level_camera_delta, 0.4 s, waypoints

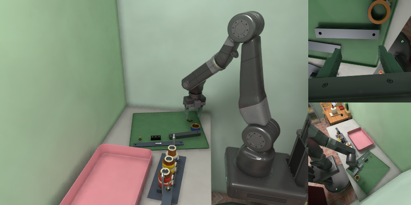R 198 653 1041, -3 100 2, 96 2 28, 66. Base. Camera 795, -1 48 88, 100 3 0

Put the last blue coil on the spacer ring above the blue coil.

R533575568498511497500
